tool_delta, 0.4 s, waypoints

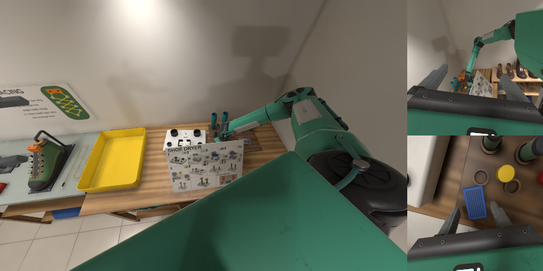R 116 807 530, -8 99 11, 83 0 55, 63. L -352 194 166, 93 11 36, 30 37 -88, 110. Base. Head -27 52. Camera 857, 0 79 61, 100 0 0

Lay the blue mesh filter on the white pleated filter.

R500500525499501500500 L500500500500500500500 B500500500
